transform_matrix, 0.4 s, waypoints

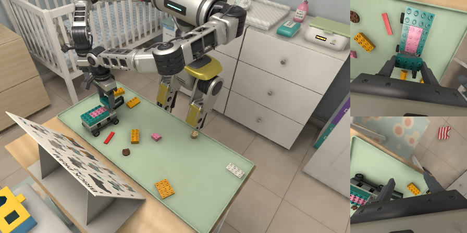R 400 -245 113, 0 0 -100, -64 -77 0, 76. L 440 -52 113, 0 0 -100, 3 -100 0, 63. Base. Camera 789 657 787, -52 -48 -71, -71 71 4
right matrix: 0.769 -0.640 0.001 0.400 -0.640 -0.769 -0.003 -0.245 0.003 0.002 -1.000 0.113; gripper: 0.076
left matrix: 1.000 0.027 0.003 0.440 0.027 -1.000 -0.003 -0.052 0.003 0.003 -1.000 0.113; gripper: 0.063
base: 0.000 0.000 0.000

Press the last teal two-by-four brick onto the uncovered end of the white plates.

right matrix: 0.769 -0.640 0.001 0.400 -0.640 -0.769 -0.003 -0.244 0.003 0.002 -1.000 0.113
left matrix: 1.000 0.027 0.004 0.441 0.027 -1.000 -0.003 -0.052 0.004 0.004 -1.000 0.105; gripper: 0.053
